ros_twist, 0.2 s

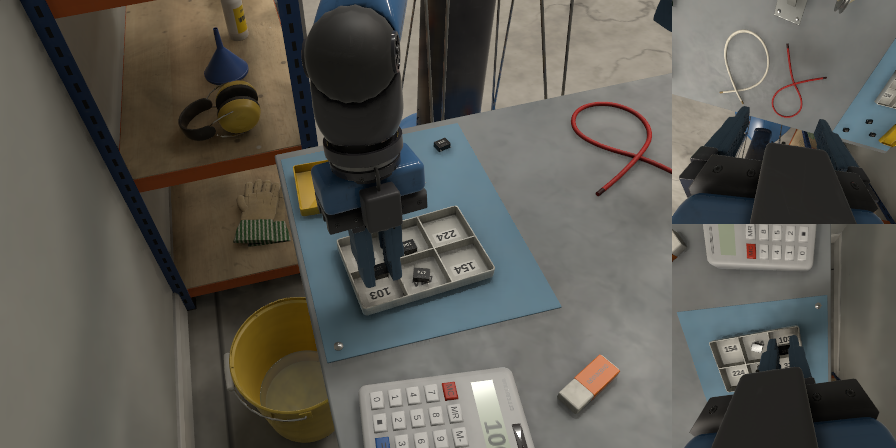R 625 -502 49, 24 -2 -97, -6 -100 0, 17. L 554 -98 197, 0 0 -100, 0 -100 0, 94. Camera 953 -629 528, -63 17 -76, 34 94 -8

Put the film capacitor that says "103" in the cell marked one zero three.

right_twist: {linear: {x: 0.000, y: 0.000, z: 0.000}, angular: {x: 0.00, y: 0.00, z: 0.00}}
right_gripper: {position: 0.013}
left_twist: {linear: {x: 0.000, y: 0.000, z: 0.000}, angular: {x: 0.00, y: 0.00, z: 0.00}}
left_gripper: {position: 0.094}
